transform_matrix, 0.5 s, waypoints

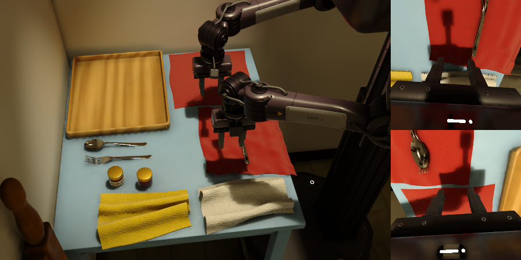R 380 -165 98, 0 0 -100, 100 0 0, 44. L 353 45 92, 0 0 -100, -100 0 0, 45. Base. Camera 549 809 1039, -8 -65 -75, -99 12 0
right matrix: 0.003 1.000 0.002 0.380 1.000 -0.003 -0.003 -0.165 -0.003 0.002 -1.000 0.098; gripper: 0.044
left matrix: -0.004 -1.000 0.001 0.353 -1.000 0.004 -0.003 0.045 0.003 -0.001 -1.000 0.092; gripper: 0.045
base: 0.000 0.000 0.000

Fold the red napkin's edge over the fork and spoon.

right matrix: 0.005 1.000 0.000 0.380 1.000 -0.005 -0.004 -0.157 -0.004 0.000 -1.000 0.092; gripper: 0.047
left matrix: -0.004 -1.000 0.002 0.375 -1.000 0.004 -0.001 0.055 0.001 -0.002 -1.000 0.092
